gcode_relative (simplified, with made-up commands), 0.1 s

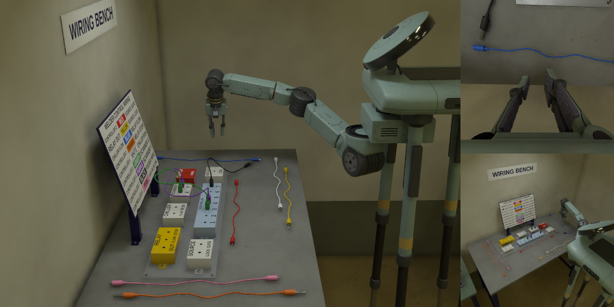R 764 -403 134, 1 -23 -97, 100 2 0, 28. Base. Camera 586 1708 877, 6 -93 -37, -100 -5 -3

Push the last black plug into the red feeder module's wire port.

M100 (base) -15.6 12.0 0.0
